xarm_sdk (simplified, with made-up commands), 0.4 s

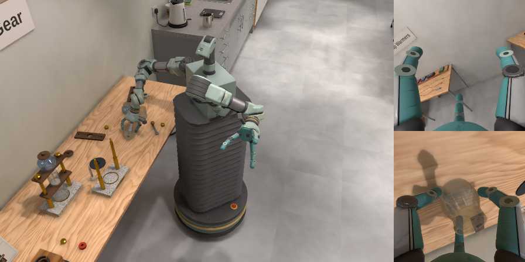R 453 -280 41, 37 4 -93, 92 11 37, 78, tips 0 -46 147, 41 24 147, -41 24 147. L 202 626 545, 69 72 -7, 72 -69 0, 142, tips 0 82 147, 71 -41 147, -71 -41 147. Base. Camera 777 1409 1500, -32 -68 -66, -90 44 -1
right.set_servo_cartesian([453.2, -279.9, 40.8, 158.3, 0.0, 96.7])
right.set_gripper_position(467)
right.move_thumb(0.0, -46.1, 146.5)
right.move_index(40.9, 23.6, 146.7)
right.move_middle(-41.3, 23.9, 146.7)
left.set_servo_cartesian([201.8, 625.5, 544.7, -177.7, -85.8, 44.1])
left.set_gripper_position(850)
left.move_thumb(0.0, 82.0, 146.6)
left.move_index(71.1, -41.0, 146.5)
left.move_middle(-71.1, -41.1, 146.5)
base.move(0.0, 0.0, 0.0)

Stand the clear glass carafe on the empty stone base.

right.set_servo_cartesian([453.2, -279.8, 41.8, 158.2, 0.0, 96.7])
right.set_gripper_position(348)
right.move_thumb(0.0, -33.5, 144.7)
right.move_index(26.0, 14.8, 143.8)
right.move_middle(-26.2, 15.0, 143.5)
left.set_servo_cartesian([201.6, 625.5, 544.7, -178.4, -85.8, 44.8])
